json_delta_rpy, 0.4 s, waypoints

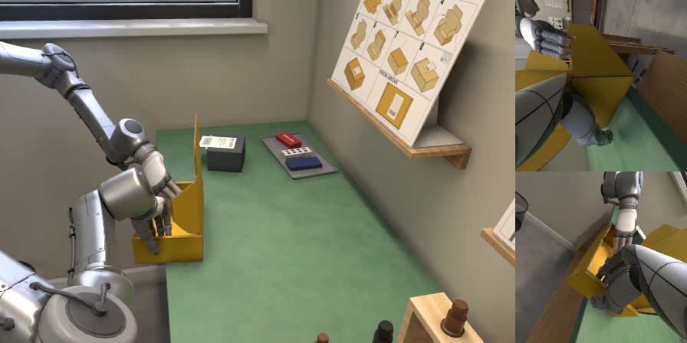R 470 -25 860, 16 -4 -99, 20 98 0, 29, tips 15 28 134, 25 74 136, 6 74 136, -11 74 131. L 568 188 823, 73 -8 -68, 11 99 0, 55, tips 13 -16 134, 25 -90 135, 7 -85 135, -11 -85 131. Base. Camera 446 -803 1495, 28 82 -51, 95 -30 3

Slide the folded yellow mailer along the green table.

{"right": {"position": {"x": -0.3, "y": 0.1, "z": -0.8}, "rotation": {"roll": 0.1, "pitch": -0.1, "yaw": 0.0}, "grip": 0.22, "thumb": {"thumb_x": 0.5, "thumb_y": 3.5, "thumb_z": 0.0}, "index": {"index_x": 0.0, "index_y": -5.0, "index_z": 0.0}, "middle": {"middle_x": 0.0, "middle_y": -4.5, "middle_z": 0.0}, "ring": {"ring_x": 0.0, "ring_y": -4.5, "ring_z": 0.0}}, "left": {"position": {"x": 0.8, "y": -0.3, "z": -0.9}, "rotation": {"roll": 0.0, "pitch": -0.2, "yaw": -0.1}, "thumb": {"thumb_x": 0.4, "thumb_y": -0.2, "thumb_z": -0.2}, "index": {"index_x": 0.1, "index_y": -1.2, "index_z": 1.0}, "middle": {"middle_x": 0.0, "middle_y": -0.1, "middle_z": 0.0}, "ring": {"ring_x": 0.0, "ring_y": -0.2, "ring_z": 0.0}}, "base": {"forward": -0.1, "left": -0.1, "turn_left": 0.0}}
